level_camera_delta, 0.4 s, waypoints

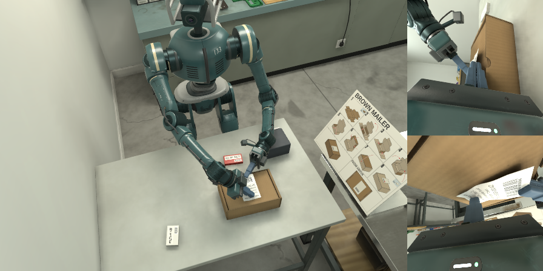R 108 1187 681, 66 75 -9, 13 1 99, 0. L 99 1189 777, -53 17 -83, 9 99 14, 0. Base. Camera 1284, -6 76 65, 100 8 0

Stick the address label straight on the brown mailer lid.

R499507500500501500502 L500500500500500500513 B500500500
